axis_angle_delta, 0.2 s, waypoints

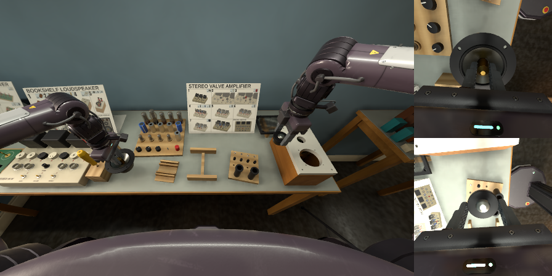R 464 -285 1094, -1 1 -100, -100 -1 1, 57. L 427 383 977, -1 0 -100, -100 0 1, 21. Base. Head 0 52. Camera 132 1 1509, 61 0 -79, 0 -100 0

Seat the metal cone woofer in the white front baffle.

right position: 1.9 -4.6 -0.4; rotation: -0.85 -0.51 -0.11 0.3; gripper: 4.7
left position: 0.1 -1.8 4.9; gripper: 0.0
base: 0.0 0.0 0.0
head: -0.2 -0.1
